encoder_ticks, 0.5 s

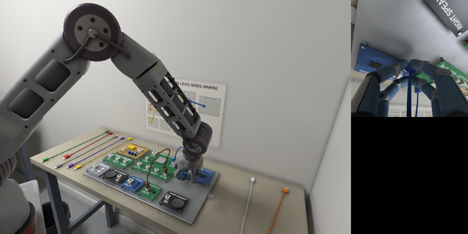R joints 21 39 105 45 44 151, 871 -89 47, 22 44 -87, -89 46 1, 3, tips 18 -11 145, 18 8 143, -18 6 143, -18 -5 143. Torso joints 355. Base. Camera 435 -581 531, 57 74 -35, 80 -60 3
2289,2487,3238,2563,2545,3763,3,18,-11,145,18,8,143,-18,6,143,-18,-5,143,355,0,0,2048

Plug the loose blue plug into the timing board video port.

2289,2487,3239,2563,2544,3763,3,18,-12,146,18,10,146,-18,10,146,-18,-9,146,355,0,0,2048
